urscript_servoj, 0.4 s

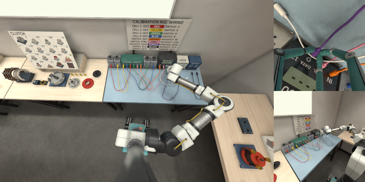R joints 111 52 -116 109 63 -58 -33, 740 -255 48, 54 -1 -84, -16 98 -11, 6, tips 0 -18 198, 2 4 198, -5 3 199. Torso joints 277. Base. Camera 119 -1 916, 36 5 -93, 13 -99 -1
servoj([1.9399, 0.8991, -2.0305, 1.9073, 1.0989, -1.0154, -0.5692])
rq_move(246)
set_thumb([0.000, -0.018, 0.198])
set_index([0.002, 0.004, 0.198])
set_middle([-0.005, 0.003, 0.199])
set_torso([0.277])
set_base([0.000, 0.000, 0.0000])

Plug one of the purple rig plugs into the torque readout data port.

servoj([1.9339, 0.8766, -2.0256, 1.8841, 1.1030, -1.0214, -0.5532])
rq_move(208)
set_thumb([0.000, 0.006, 0.189])
set_index([-0.026, -0.015, 0.181])
set_middle([0.026, -0.016, 0.181])
set_base([0.000, 0.000, -0.0001])
